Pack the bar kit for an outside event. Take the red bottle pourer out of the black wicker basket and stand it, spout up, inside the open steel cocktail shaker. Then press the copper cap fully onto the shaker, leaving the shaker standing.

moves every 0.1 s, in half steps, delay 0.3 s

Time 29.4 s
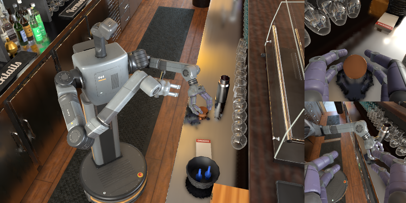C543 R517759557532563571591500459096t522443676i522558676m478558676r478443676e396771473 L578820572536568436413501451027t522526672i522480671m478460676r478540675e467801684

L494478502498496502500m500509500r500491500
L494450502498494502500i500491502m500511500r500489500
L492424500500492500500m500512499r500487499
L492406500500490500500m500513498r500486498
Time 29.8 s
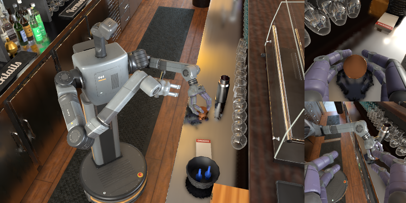C543 R517758557532563571591500459096t522443676i522558676m478558676r478443676e395771473 L578820572536568437413501451036t522530675i522475674m478459676r478541676e467801684

L492398500498488500500m500514497r500485497
L494394500498488500500m500516497r500484497
L496394502500488500500m500517497r500483497
L500396508500488500500m500518496r500482496
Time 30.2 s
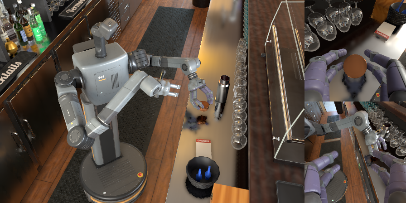C543 R517758557532563571591500459096t522443676i522558676m478558676r478443676e396772473 L578804573540568439417500445048t522534676i522466676m478459677r478541677e473799684

L509408528498486500500m500519496r500480496
L520422553498486500500m500520495r500479495
L530448573498486500500m500521495r500478495
L537472587498486500500m500522495r500477494
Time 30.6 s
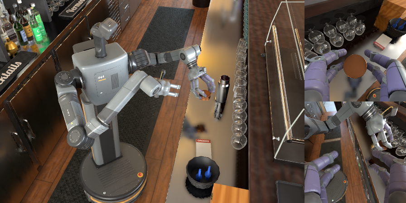C543 R517759557533563571591500459096t522443676i522558676m478558676r478443676e395772473 L579779575547569444424500436048t522534676i522466676m478460677r478541677e490795682

L541486593498488500500m500523494r500476494
L541492593500488500500m500524494r500475493
L541492591500488500500m500525493r500474493
L539492587498488500500m500526493r500473493
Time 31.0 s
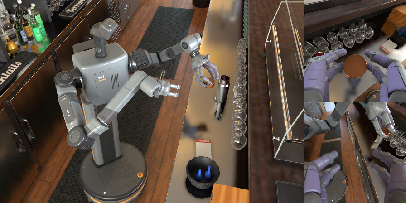C543 R517759557533563571591500459096t522443676i522558676m478558676r478443676e395772473 L586770589552568449430500428048t522534676i522466676m478460677r478540677e489796682

L534492577498490498500m500528492r500472492
L524492561500492498500m500529492r500471492
L511494536500494500500m500530492r500470491
Lm500531491r500469491
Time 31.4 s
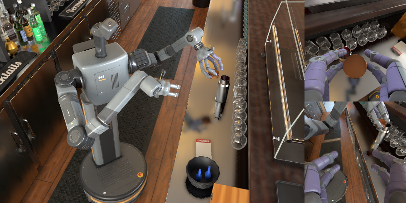C543 R517759557533563571591500459096t522443676i522558676m478558676r478443676e395772473 L597769611557569454438499422048t522534676i522466676m478460677r478540677e484797682

L496494500m500532491r500468490
hold
Lm500534490r500467490
Lm500535490r500466489
